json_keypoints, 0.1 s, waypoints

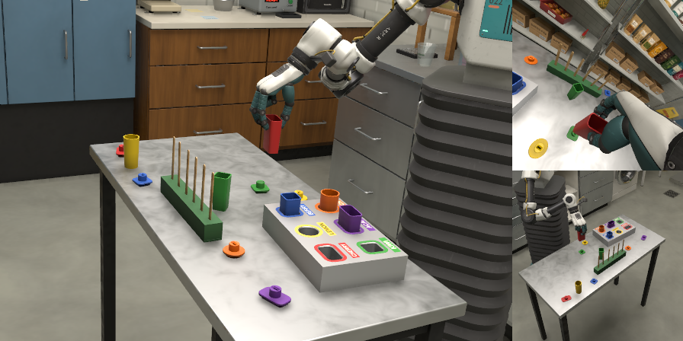R 396 -416 177, 0 0 -100, 70 -71 0, 23, tips 15 27 124, 24 64 126, 6 65 125, -10 42 56, -22 42 51. Base. Camera 1763 222 641, -84 -41 -36, -46 88 7
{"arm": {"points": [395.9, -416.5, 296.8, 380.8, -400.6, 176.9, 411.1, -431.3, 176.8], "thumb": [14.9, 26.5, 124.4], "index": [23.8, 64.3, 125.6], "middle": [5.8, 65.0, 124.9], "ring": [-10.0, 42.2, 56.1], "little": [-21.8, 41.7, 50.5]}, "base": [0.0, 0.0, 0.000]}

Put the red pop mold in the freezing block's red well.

{"arm": {"points": [395.7, -414.5, 296.9, 385.8, -405.3, 176.8, 406.4, -426.3, 177.1], "thumb": [16.9, 44.2, 119.8], "index": [22.9, 54.7, 123.0], "middle": [5.5, 58.0, 122.4], "ring": [-9.5, 41.0, 57.5], "little": [-21.3, 41.3, 50.7]}, "base": [-0.8, 8.1, 0.056]}
